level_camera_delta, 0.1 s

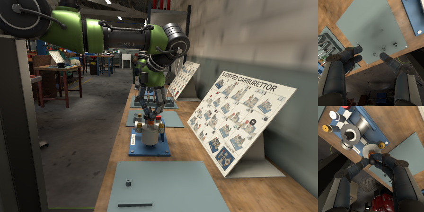R -18 196 586, 1 100 0, 84 -1 -55, 10, tips 0 -13 145, 12 14 146, -12 15 146. L -50 186 878, 14 97 19, -56 24 -79, 40, tips 0 29 146, 12 -28 146, -12 -28 146. Base. Camera 331, 2 28 96, 100 -6 0

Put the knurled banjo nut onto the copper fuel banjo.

R500503500500500500490t500507497i500496498m500494498 L500500500500500500501t500500500i500500500m500500500 B500500500
